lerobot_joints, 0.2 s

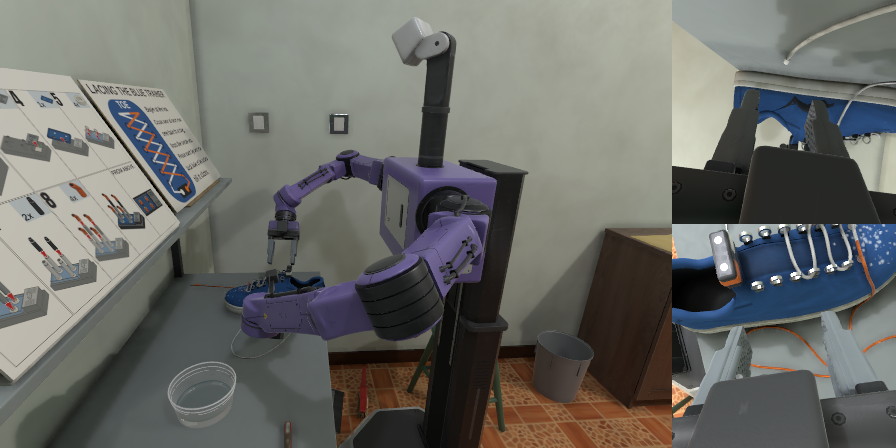R joints 98 73 67 122 -55 -54 -32, 432 -163 111, 9 61 -79, 99 -15 0, 60. L joints 91 56 60 108 -19 -50 99, 408 85 61, -20 -79 -58, 97 -24 0, 40. Torso joints 738. Base. Camera 379 862 567, -11 -94 -31, -99 10 2
{"right_j1.pos": 98.4, "right_j2.pos": 73.3, "right_j3.pos": 67.1, "right_j4.pos": 122.4, "right_j5.pos": -54.8, "right_j6.pos": -53.6, "right_j7.pos": -31.9, "right_grip.pos": 63, "left_j1.pos": 90.5, "left_j2.pos": 56.1, "left_j3.pos": 60.5, "left_j4.pos": 108.0, "left_j5.pos": -19.3, "left_j6.pos": -49.7, "left_j7.pos": 98.7, "left_grip.pos": 42, "t1.pos": 738.3, "forward.pos": 0.0, "left.pos": 0.0, "turn_left.pos": 0.0}

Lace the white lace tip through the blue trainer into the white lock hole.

{"right_j1.pos": 98.4, "right_j2.pos": 73.3, "right_j3.pos": 67.1, "right_j4.pos": 122.3, "right_j5.pos": -54.8, "right_j6.pos": -53.6, "right_j7.pos": -32.0, "right_grip.pos": 63, "left_j1.pos": 85.2, "left_j2.pos": 54.1, "left_j3.pos": 62.9, "left_j4.pos": 105.8, "left_j5.pos": -16.4, "left_j6.pos": -48.4, "left_j7.pos": 93.8, "left_grip.pos": 15, "t1.pos": 738.2, "forward.pos": 0.0, "left.pos": 0.0, "turn_left.pos": 0.0}
